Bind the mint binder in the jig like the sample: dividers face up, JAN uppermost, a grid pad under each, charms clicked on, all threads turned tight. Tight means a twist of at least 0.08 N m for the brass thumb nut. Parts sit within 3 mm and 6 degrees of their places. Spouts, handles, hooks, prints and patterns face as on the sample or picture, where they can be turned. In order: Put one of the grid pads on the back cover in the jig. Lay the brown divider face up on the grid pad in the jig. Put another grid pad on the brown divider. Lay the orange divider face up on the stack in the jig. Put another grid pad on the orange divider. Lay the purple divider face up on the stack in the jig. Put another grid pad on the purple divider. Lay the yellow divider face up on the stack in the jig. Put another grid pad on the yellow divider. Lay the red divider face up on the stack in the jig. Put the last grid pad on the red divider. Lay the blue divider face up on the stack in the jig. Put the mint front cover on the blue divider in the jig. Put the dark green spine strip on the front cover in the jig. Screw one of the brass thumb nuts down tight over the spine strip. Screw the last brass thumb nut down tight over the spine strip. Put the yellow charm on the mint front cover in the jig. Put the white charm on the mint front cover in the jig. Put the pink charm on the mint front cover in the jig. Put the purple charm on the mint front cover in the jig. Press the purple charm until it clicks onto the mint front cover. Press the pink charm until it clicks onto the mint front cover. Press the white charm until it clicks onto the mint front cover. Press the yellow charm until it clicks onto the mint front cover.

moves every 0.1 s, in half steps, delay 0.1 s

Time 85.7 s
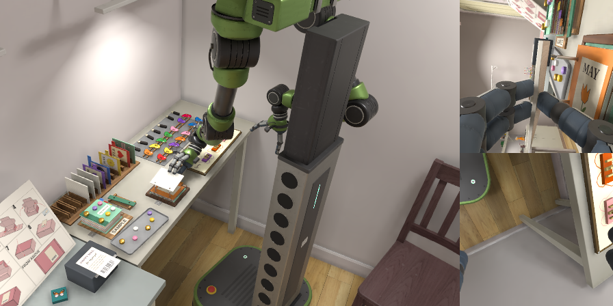C536 R560759638468591526429459557126t500425646i512574647m488574647e631682582 L465772587451502413499600503000t500508645i512491646m488491646e506700569

L500516500
L499516498503500501500
L501514497506498498500
L501512497509498496500
L499508496509500496500
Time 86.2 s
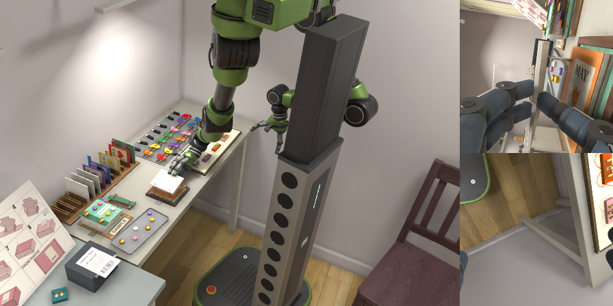C536 R560759638468591525429459557126t500425646i512574647m488574647e631682582 L465775588451500413495600503000t500508645i512491646m488491646e505697575

L501504497508500497500
L501502497
hold
L499500498
hold
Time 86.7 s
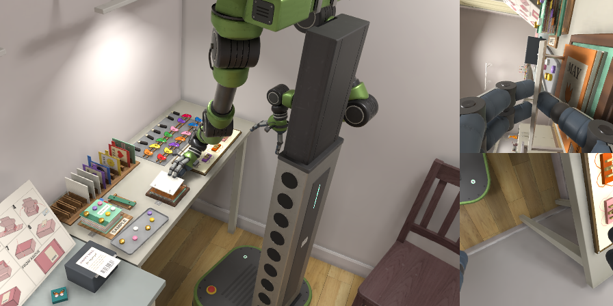C536 R560759638468591526429459557126t500425646i512574647m488574647e631682582 L465776588452505413497600508000t500508645i512491646m488491646e505699571

hold
L499502498507500495500t500496499i500504499m500503499
L498502497514502493500t500501500i500501500m500501500
L498504494524502486500t500501500i500498500m500498500
L496502491532502483500t500503500i500497500m500497500
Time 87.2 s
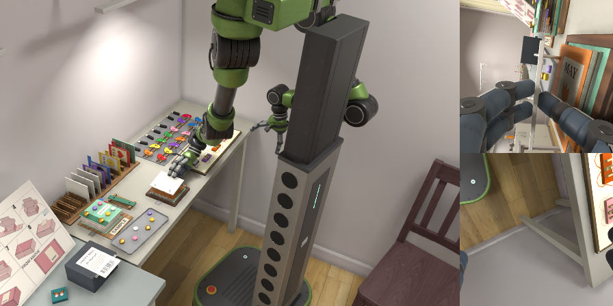C536 R560759639468591525429459557126t500425646i512574647m488574647e631682582 L464777588451513414501599514002t500510646i512491647m488491646e506701565

L498502489538502478500t500503500i500496500m500495500
L496502491542502476500t500503500i500496500
L496502491542502476500i500498500m500499500
L495504493542502476500
L499502498542502476500
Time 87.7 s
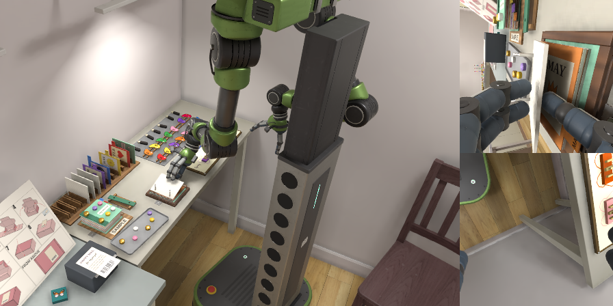C536 R560759638468591526429459557126t500425646i512574647m488574647e631682582 L464778586456544422518589541009t500513646i512487647m488487646e509706546

L503500505543502478500
L506492513543502478500
L506482515544502479500
L495462511546500478500
L475444503544500479500
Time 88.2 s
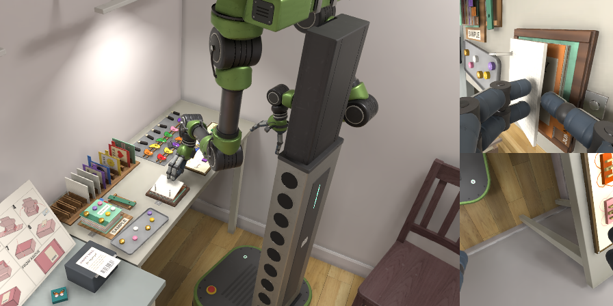C536 R560759638468591526429459557126t500425646i512574647m488574647e631682582 L464777589465572441531569566009t500513646i512487647m488488646e513707533

L437444490540500480500t500502500m500499500
L400456482534500482500i500499500
L374466475530498484500
L361472472529498485500
L359474471527498483500
